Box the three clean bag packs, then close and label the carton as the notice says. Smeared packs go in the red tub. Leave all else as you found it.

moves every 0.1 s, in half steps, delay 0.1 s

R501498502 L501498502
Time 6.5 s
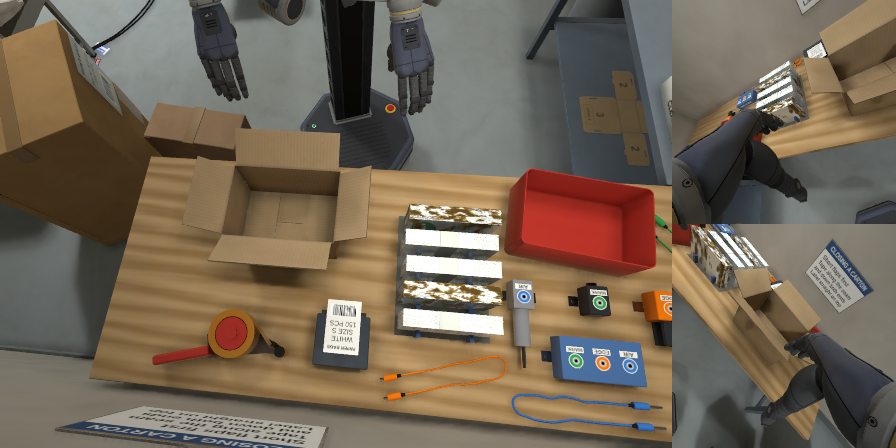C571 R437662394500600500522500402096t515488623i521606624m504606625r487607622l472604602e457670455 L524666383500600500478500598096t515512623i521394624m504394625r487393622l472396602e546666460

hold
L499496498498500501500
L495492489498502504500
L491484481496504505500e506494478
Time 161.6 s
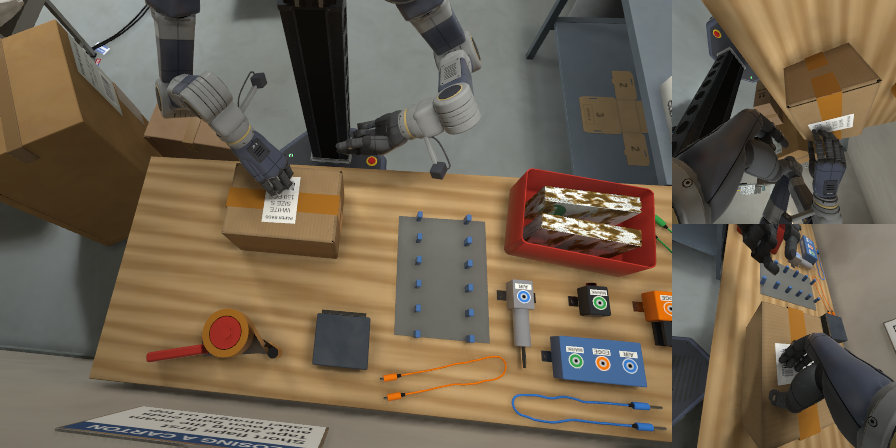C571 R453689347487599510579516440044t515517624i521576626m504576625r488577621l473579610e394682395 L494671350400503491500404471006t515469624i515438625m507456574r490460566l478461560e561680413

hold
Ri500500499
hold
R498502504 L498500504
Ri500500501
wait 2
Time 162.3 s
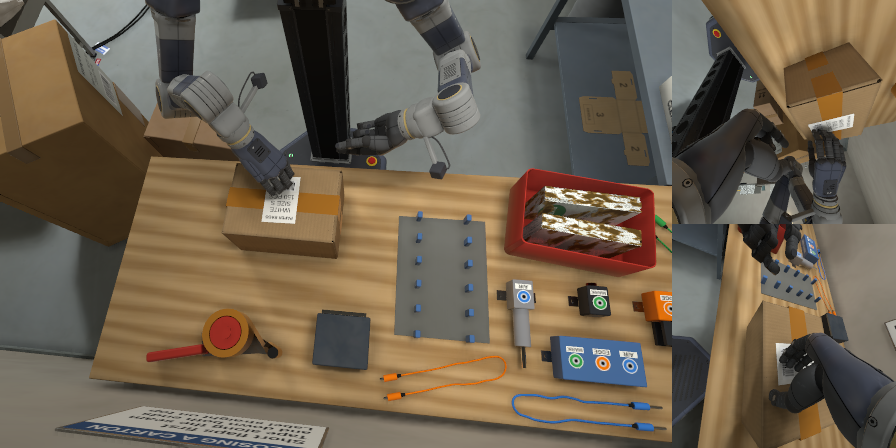C571 R453689347487599510579517440044t515517624i521576625m504576625r488577621l473579610e394682395 L493671350400503491500404471006t515469624i515438625m507456574r490460566l478461560e561680413

R498486504t500492500i500509500m500508500r500508500l500505500e513500491 Lt500509500i500492500
R496466505i500511500e525500480 Lt500517500i500483500
R484448509i500507500l500505500e520494473 Lt500520500i500480500
R468442513l500503500e510490473 Lt500514500
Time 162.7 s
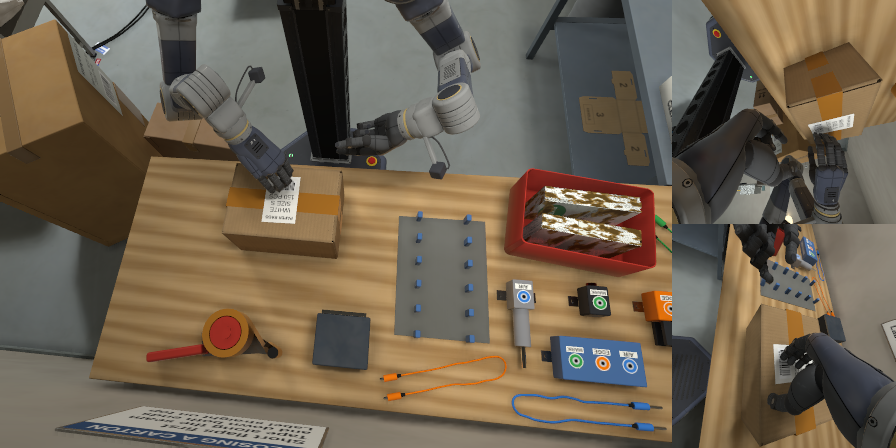C571 R451682348486598510579517441060t515510624i521585625m504583625r488584621l473585610e397682392 L493671350400503491500404471029t515483624i515422626m507456574r490460566l478461560e561680413

R444446521i500499500e489490485
R424456525e447480499
R414464528e412468512
R414466531e404462520
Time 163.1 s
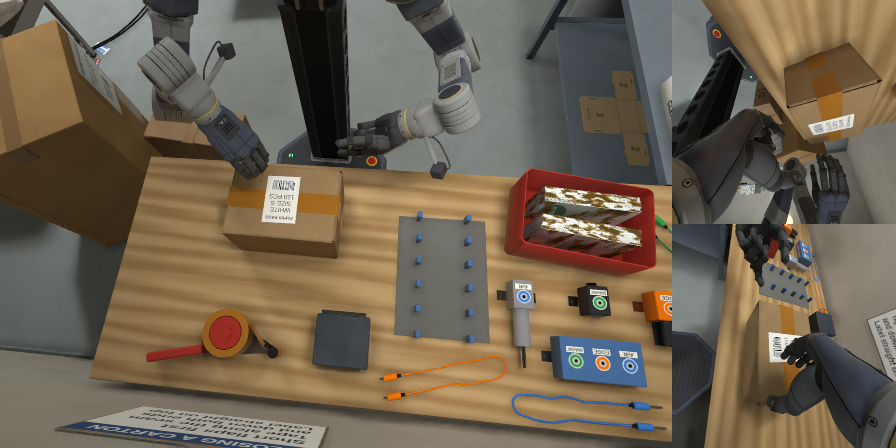C571 R437672353486599510579517441060t515509624i521585625m504584625r488585621l472587610e388678392 L494671350400503491500404471039t515490624i515416625m507456574r490460566l478461560e561680413

R421466530e412460525
R430466529e421460528
R445474523e442468525
R463482514e464478519
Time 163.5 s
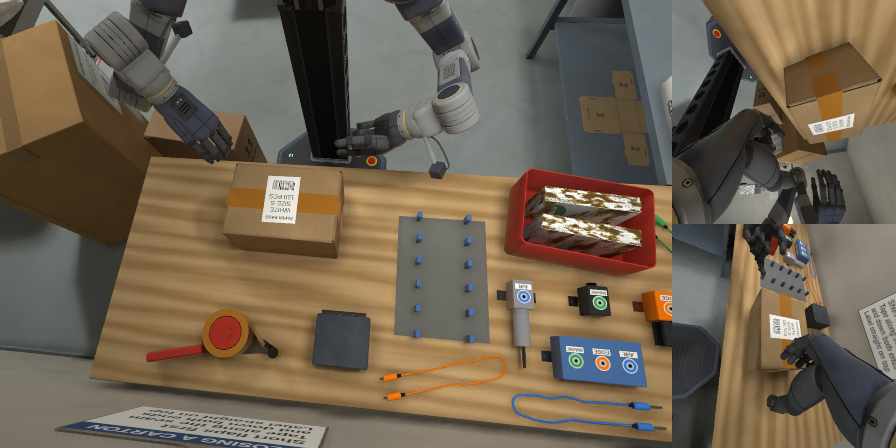C571 R422666358486599510579517441060t515509624i521585625m504584625r488585621l472587610e374671396 L493671350400503491500404471039t515491624i515416625m507456574r490460566l478461560e561680413

R481490509e483488510
hold
hold
hold
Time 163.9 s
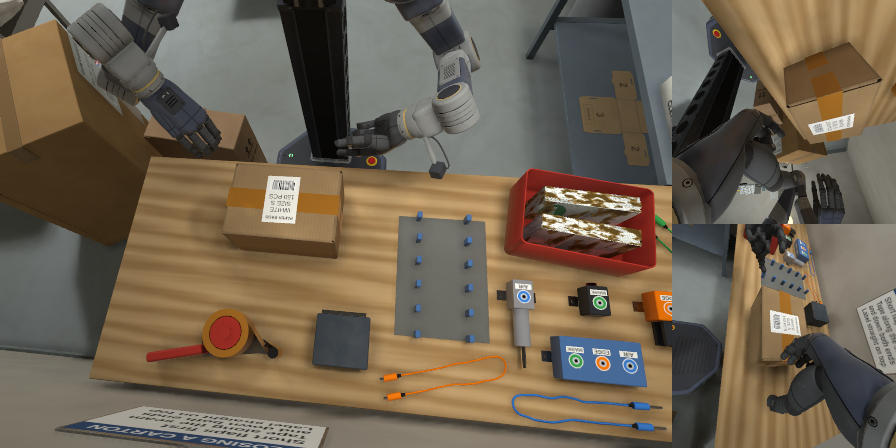C571 R419664359486599510579517441060t515509624i521585625m504584625r488585621l472587610e369669399 L493671350400503491500404471039t515491624i515416625m507456574r490460566l478461560e561680413

hold
hold
hold
hold
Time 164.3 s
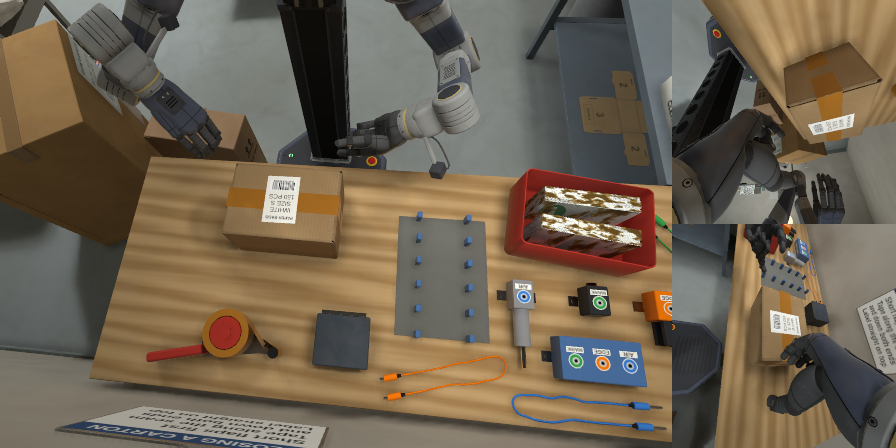C571 R419664359486598510579517441060t515509624i521585625m504584625r488585621l472587610e369669399 L493671350400503491500404471039t515491624i515416625m507456574r490460566l478461560e561680413

hold
hold
hold
hold
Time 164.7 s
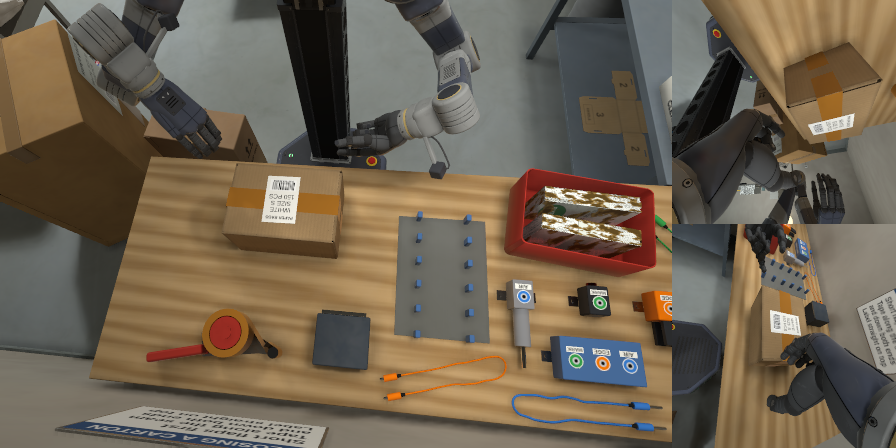C571 R419664359486598510579517441060t515509624i521585625m504584625r488585621l472587610e369669399 L493671350400503491500404471039t515491624i515416625m507456574r490460566l478461560e561680413

done
